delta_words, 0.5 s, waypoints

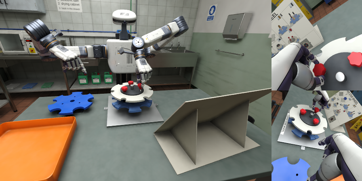R -315 195 618, 4 98 17, 98 -1 -17, 72, tips 15 -12 123, 15 106 124, 6 44 74, -10 40 66, -22 39 59. L 36 266 634, 0 100 0, -37 0 93, 17, tips 15 -25 124, 16 -68 125, 7 -45 63, -10 -42 56, -22 -42 51. Base. Camera 420, 1 44 90, 100 -3 0

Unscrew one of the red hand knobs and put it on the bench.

R right 2 up 1 tipaway 0 close 1t500500500i500500500m500500500r500500500l500500500 L right 1 up 26 tipaway 0 close 15t501484496i502517495m500500500r500500500l500500500 B500500500
